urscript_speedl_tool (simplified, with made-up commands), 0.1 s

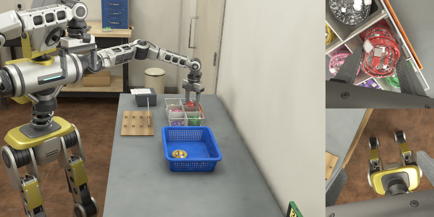R -283 385 1168, 0 100 0, -69 0 -72, 110. L 182 711 1673, 0 100 0, 77 0 -63, 52. Base. Camera 805, 1 41 91, 100 -4 0

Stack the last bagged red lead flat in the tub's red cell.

right: speedl(in_tool([0.000, 0.000, 0.000, 0.00, 0.00, 0.00]), a=5)
right: rq_move(0)
left: speedl(in_tool([-0.007, -0.002, 0.131, 0.00, 0.00, 0.00]), a=5)
left: rq_move(134)
set_base([0.000, 0.000, 0.00])
